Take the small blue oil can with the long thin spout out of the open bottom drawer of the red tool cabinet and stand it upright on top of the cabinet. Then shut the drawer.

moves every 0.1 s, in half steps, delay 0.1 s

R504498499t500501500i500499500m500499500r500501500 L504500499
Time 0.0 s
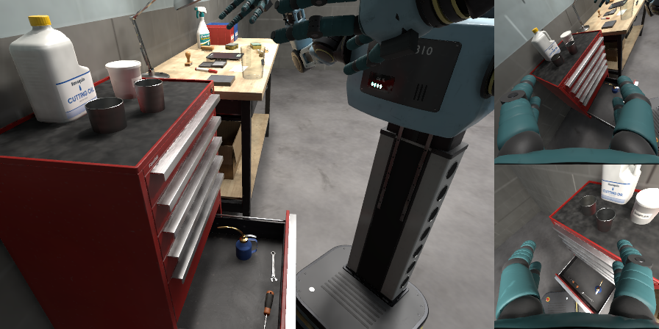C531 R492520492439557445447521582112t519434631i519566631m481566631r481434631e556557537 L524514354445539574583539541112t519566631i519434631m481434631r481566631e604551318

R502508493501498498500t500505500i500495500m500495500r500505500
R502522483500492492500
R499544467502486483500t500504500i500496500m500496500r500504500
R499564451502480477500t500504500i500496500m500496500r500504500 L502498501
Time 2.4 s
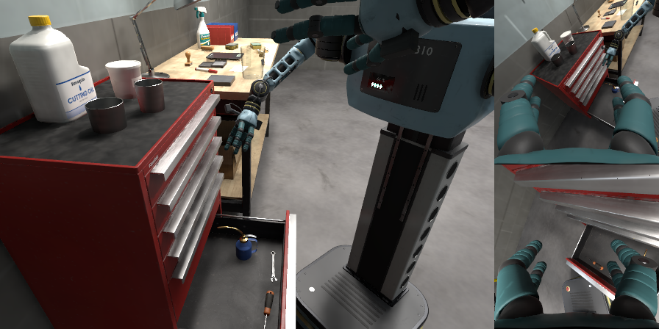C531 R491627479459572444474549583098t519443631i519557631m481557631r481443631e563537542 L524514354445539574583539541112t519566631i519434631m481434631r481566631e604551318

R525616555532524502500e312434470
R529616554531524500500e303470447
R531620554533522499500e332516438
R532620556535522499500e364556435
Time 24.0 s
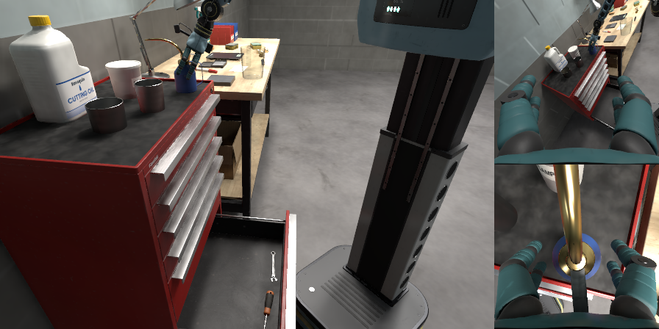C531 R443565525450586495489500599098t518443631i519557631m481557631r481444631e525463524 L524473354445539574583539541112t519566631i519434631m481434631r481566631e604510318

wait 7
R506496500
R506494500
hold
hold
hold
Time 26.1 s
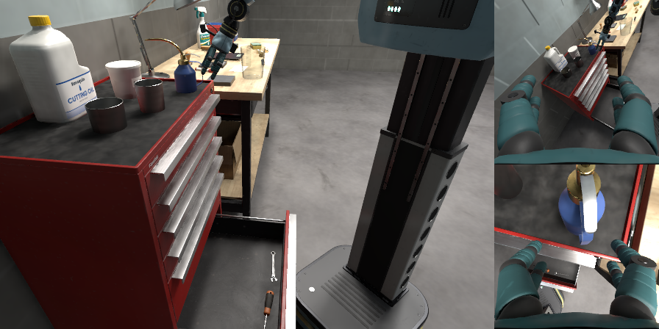C531 R469568524449586495489500599098t518443632i519557631m481556631r481444631e536455526 L524473354445539574583539540112t519566631i519434631m481434631r481566631e604510318

R597586468t500511500i500489500m500489500r500511500
R597586468500502500500t500510500i500489500m500489500r500511500e466548511
R599586467t500511500i500489500m500489500r500511500
R597586468t500511500i500489500m500489500r500511500
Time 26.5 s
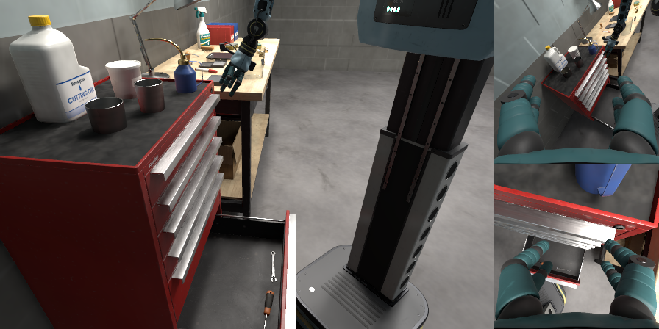C531 R485583518449586495490500599072t518456632i519544631m481544631r481456632e530462527 L524474354445539574583539541112t519566631i519434631m481434631r481566631e604510318

R597586468500502500500t500511500i500489500m500489500r500511500
R596586466t500511500i500488500m500488500r500511500
R596586466t500512500i500488500m500488500r500512500
R597586468499502498500t500513499i500488499m500487499r500513499
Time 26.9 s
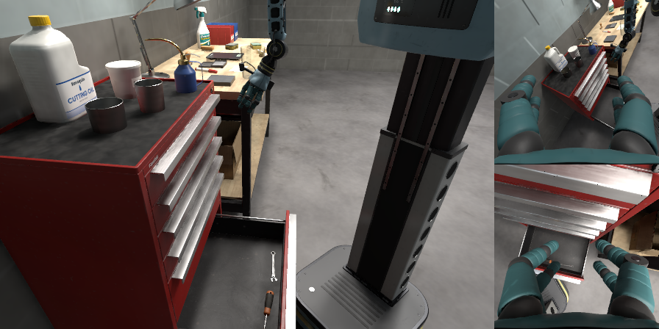C531 R502598512449586495491500600044t518471632i519531632m481531632r481469632e524478529 L524473354445539574583539541112t519566631i519434631m481434631r481566631e604510318

R597588470500504500500t500506499i500489499m500492499r500511499
R598588471498504501500t500505500i500494500m500494500r500506500
R598588471500506500500t500501500i500498500m500498500r500501500
R597588474500506500500t500507498i500491497m500490497r500509497
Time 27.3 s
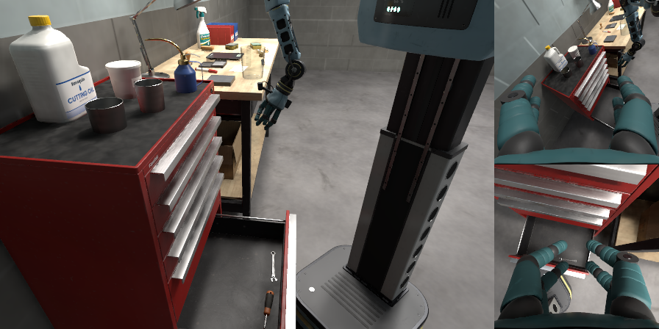C531 R520615506449586495493501600024t518481631i519520631m481520631r481480631e521500529 L524473354445539574583539540112t519566631i519434631m481434631r481566631e604510318

R595590474500506500500t500501500i500499500m500499500r500502500
R595590476498508501500t500507498i500489497m500490497r500511497
R595590476498508501500t500498501i500502501m500502501r500498501
R596590478498510501500
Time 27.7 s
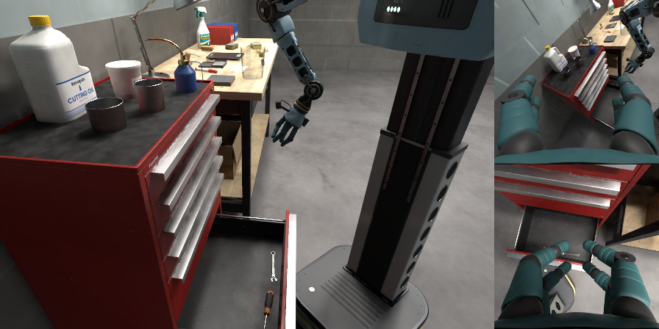C531 R534629503448585497496502600012t518485630i519514630m481514629r481487630e525522523 L524473354445539574583539540112t519566631i519434631m481434631r481566631e604510318

R596590478500510500500e557612449
R596590478502512499500
R595590476502514499500
R593588475504516499500
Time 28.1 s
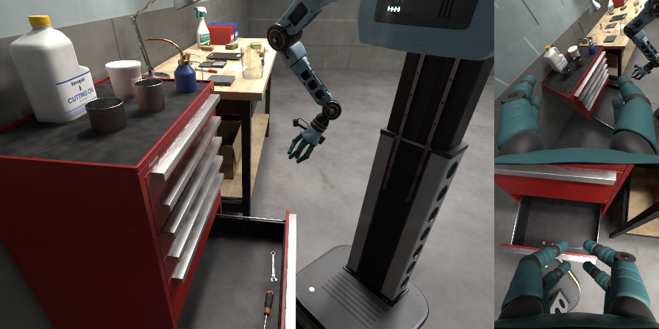C531 R552647499447585500503502600020t518482631i519518631m481518631r481483631e536541514 L524473354445539574583539540112t519566631i519434631m481434631r481566631e604510318

R588582474504518499500
R573568478504516499500
R556550485504512499500
R531528492
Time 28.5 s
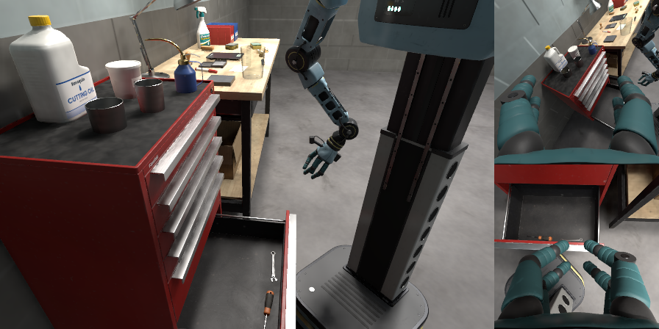C531 R564659495447585505512501599020t518482631i519518631m481518631r481482631e551552505 L524473354445539574583539540112t519566631i519434631m481434631r481566631e604510318

R515512496501504498500
hold
hold
R501500502
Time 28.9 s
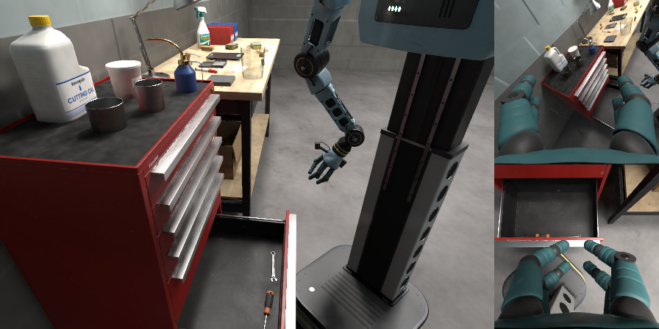C531 R567661494448585508514500599020t518482631i519518631m481518631r481482631e553553503 L524474354445539574583539541112t519566631i519434631m481434631r481566631e604510318

hold
hold
R499502502
hold
R499502502
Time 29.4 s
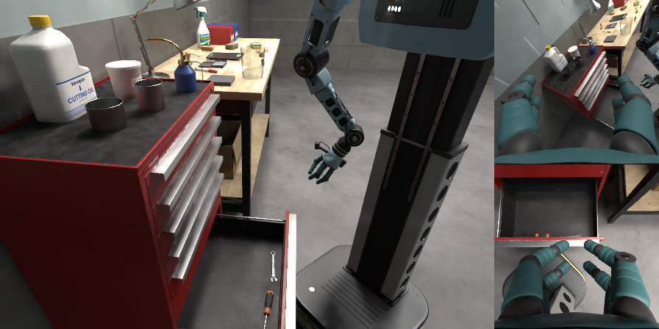C531 R566662494448585508514500599020t518482631i519518631m481518631r481482631e553553503 L524474354445539574583539541112t519566631i519434631m481434631r481566631e604510318

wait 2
R500502500 L502500501
R500506500e499508498 L502506501e500508500
R500516500e499518498 L502514501e500516500
R502524501e498528501 L502524501e498526501
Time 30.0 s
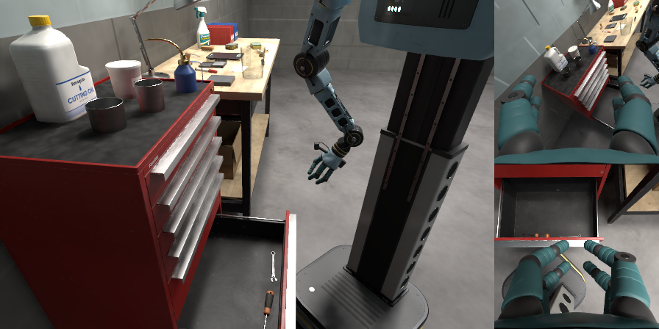C531 R566662494448585508514500599020t518482631i519518631m481518631r481482631e553554503 L524474354445539574583539541112t519566631i519434631m481434631r481566631e604511318

R502534501e500536500 L502534501e498534501
R502542501e502544499 L502542501e500542500
R500552500e505550497 L502550501e502550499
R502560499e508554492 L502558501e504556501
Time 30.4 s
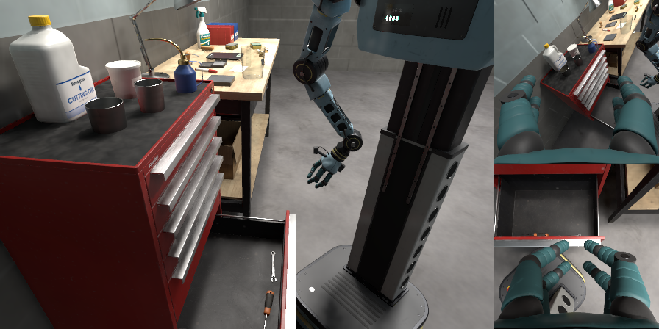C531 R566670495448585508514500599020t518482631i519518631m481518631r481482631e553561503 L524482354445539574583539541112t519566631i519434631m481434631r481566631e604518318

R502558499e505554495 L502556501e502554499
R501554502e503554497 L502554501e502554499
R501550502e500550500 L502550501e500550500
R501550502e502550499 L501550504e500550500
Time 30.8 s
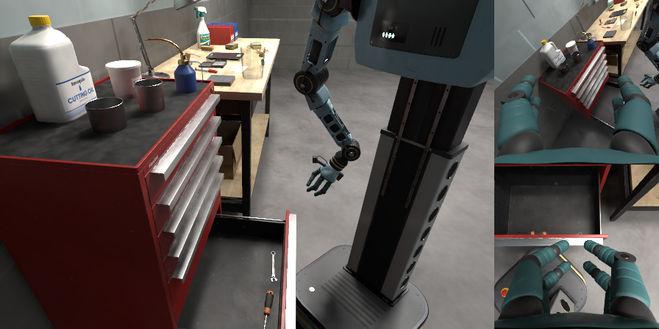C531 R566680494448585508514500599020t518482631i519518631m481518631r481482631e554570502 L524491354445539574583539541112t519566631i519434631m481434631r481566631e604527318

R501548502e500550500 L501548504e498548501
R502550499e500550500 L502548501e500550500
R500548500e498550501 L502546501e498550501
R500548500e499550502 L502546501e500548500
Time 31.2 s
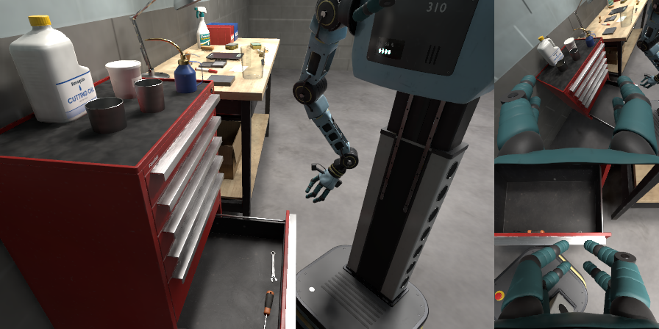C531 R566688494448585508514500599020t518482631i519518631m481518631r481482631e554578502 L524500354445539574583539541112t519566631i519434631m481434631r481566631e604536318

R501550502e500550500 L502550501e500550500
R502550501e502552499 L502550501e500550500
R502550501e500552500 L502550501e500550500
R502548499e499552502 L502548501e498550501
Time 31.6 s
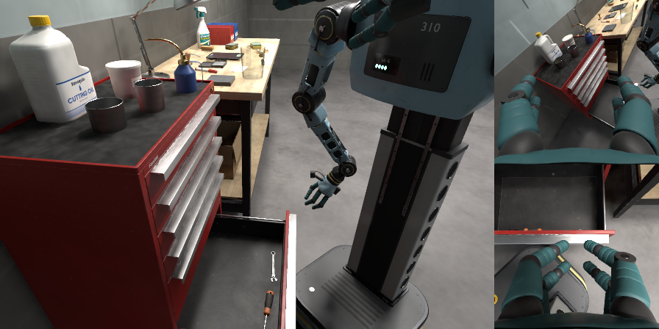C531 R566697495448585508514500599020t518482631i519518631m481518631r481482631e554587502 L524509354445539574583539541112t519566631i519434631m481434631r481566631e604544318

R500552500e500552500 L502550501e500552500
R500552500e502552499 L501550502e500552500
R501552502e502552499 L501550502e500550500
R501548502e498550501 L502548501e500550500
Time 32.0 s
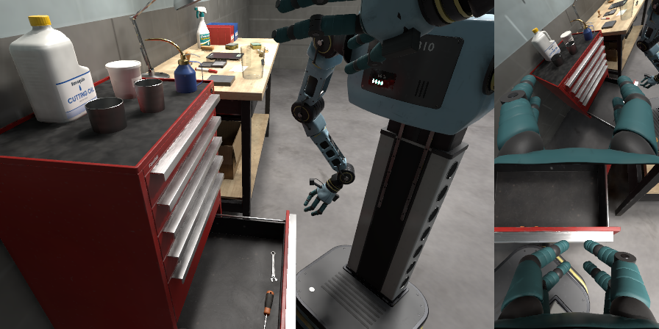C531 R566706494448585508514500599020t518482631i519518631m481518631r481482631e554596502 L524517354445539574583539541112t519566631i519434631m481434631r481566631e604553318

R500548500e498550501 L502548501e500550500
R500548500e498550501 L502546501e500548500
R500550500e502552499 L502550501e500550500
R502550501e500550500 L502548501e500550500
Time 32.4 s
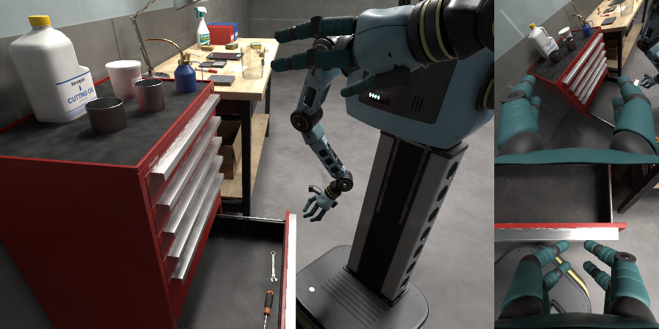C531 R566713494448585508514500599020t518482631i519518631m481518631r481482631e554604502 L524525354445539574583539541112t519566631i519434631m481434631r481566631e604562318

R502550501e500552500 L502550501e500552500
R502550501e500552500 L502550501e498552501
R500550500e500552500 L501550502e500552500
R500550500e500550500 L501548502e500550500
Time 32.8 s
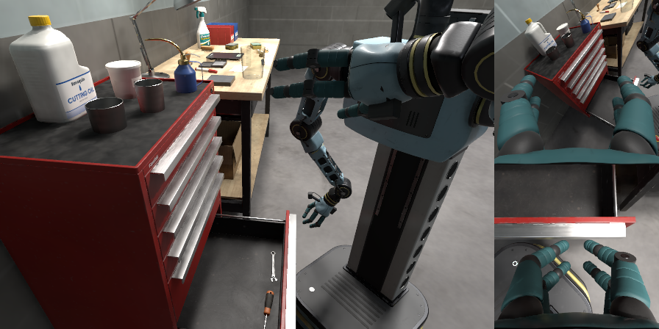C531 R566723495448585508514500599020t518482631i519518631m481518631r481482631e554613502 L524535354445539574583539541112t519566631i519434631m481434631r481566631e604571318

R500550500e500550500 L502550501e500550500
R500550500e500550500 L502550501e500550500
R500550500e500550500 L502548501e500550500
R500548500e500550500 L502546501e498548501
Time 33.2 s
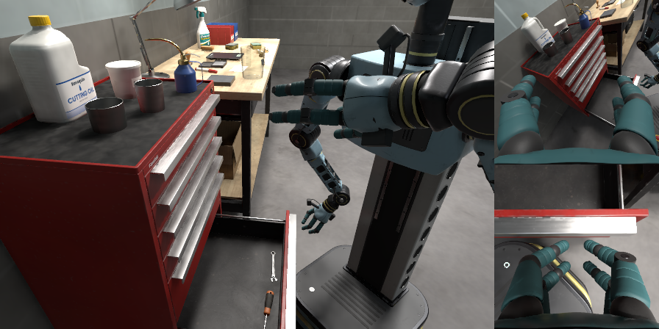C531 R566732494448585508514500599020t518482631i519518631m481518631r481482631e554622502 L524543354445539574583539541112t519566631i519434631m481434631r481566631e604579318

R501548502e500550500 L502546501e498548501
R501546502e499548502 L502546501e498546501
R500542500e495548505 L501542502e498544499
R502534499e492542508 L501534502e496538499
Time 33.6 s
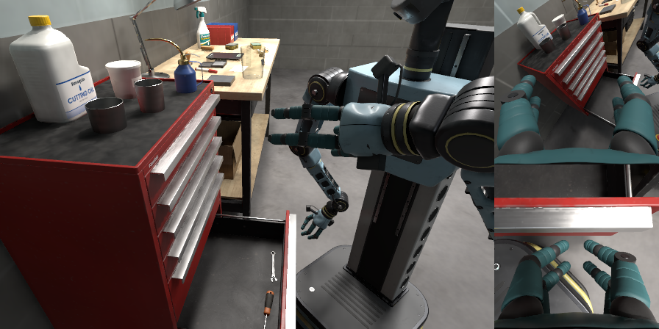C531 R566739495448585508514500599020t518482631i519518631m481518631r481482631e553630502 L524550354445539574583539541112t519566631i519434631m481434631r481566631e604587318

R502524499e493532506 L502524499e496528499
R500514500e497520503 L502514499
hold
L502502501
